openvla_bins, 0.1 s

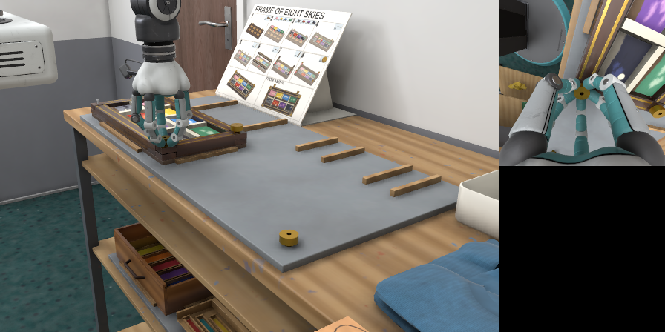R -163 -55 1009, 1 93 36, 100 0 -3, 20, tips 0 -18 146, 17 -6 146, 9 15 146, -12 14 146, -17 -5 146. Base. Camera 369, 0 -93 -36

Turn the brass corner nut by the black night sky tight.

128 128 128 128 165 141 7 128 128 128 128 128 128 128 128 128 128 128 128 128 128 128 128 128 128
